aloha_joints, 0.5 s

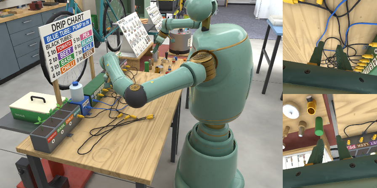R joints 122 86 -101 133 105 -92 76, 456 -360 155, 42 1 -91, 0 100 1, 30. L joints 87 48 -71 102 129 -106 -18, 510 187 100, -6 -30 -95, 97 -24 1, 30. Torso joints 230. Base. Camera 75 1173 692, 26 -83 -49, -96 -29 -2
[1.526, 0.840, -1.237, 1.784, 2.247, -1.852, -0.307, 0.27, 2.126, 1.499, -1.771, 2.314, 1.838, -1.610, 1.325, 0.27, 0.230, 0.000, 0.000, 0.000]

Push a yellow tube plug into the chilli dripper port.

[1.506, 0.905, -1.238, 1.875, 2.541, -2.247, -0.979, 0.27, 2.126, 1.499, -1.771, 2.314, 1.838, -1.611, 1.326, 0.27, 0.230, 0.000, 0.000, 0.000]
